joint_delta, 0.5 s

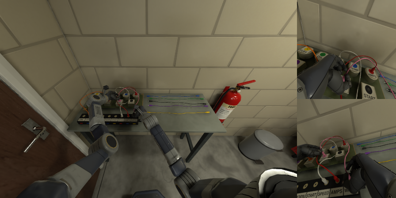R joints -21 23 -7 82 -6 -46 74, 603 62 71, 33 70 -63, 90 -43 0, 2, tips 17 35 106, 18 60 108, 6 44 74, -10 40 66, -21 39 60. L joints -7 54 42 46 16 -52 4, 763 181 97, 32 -71 -63, -91 -42 0, 3, tips 17 -34 107, 18 -60 108, 7 -43 74, -10 -40 66, -22 -39 59. Torso joints 607. Base. Camera 118 -6 626, 75 -6 -66, -8 -100 0

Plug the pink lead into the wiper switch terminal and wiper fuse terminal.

R500501500492499507501498t500504500i501490499m500500500r500500500l500500500 L502501500493501505497498t500496500i501509500m500500500r500500499l500500499 B500500500
